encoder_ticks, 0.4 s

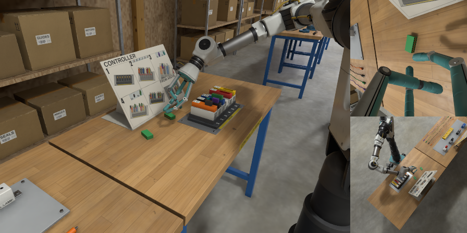R joints 53 85 -81 98 -52 33 -47, 526 -335 964, 44 53 -72, -71 -29 -65, 44, tips 0 53 154, 13 7 199, -14 10 201. Torso joints 454. Base. Camera 288 504 1398, 20 -86 -48, -97 -24 2
2648,3013,1121,3166,1456,2420,1509,44,0,53,154,13,7,199,-14,10,201,454,0,0,2048

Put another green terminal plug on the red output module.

2583,2938,1135,3128,1582,2337,1150,44,0,53,154,13,7,199,-14,10,201,456,0,0,2048
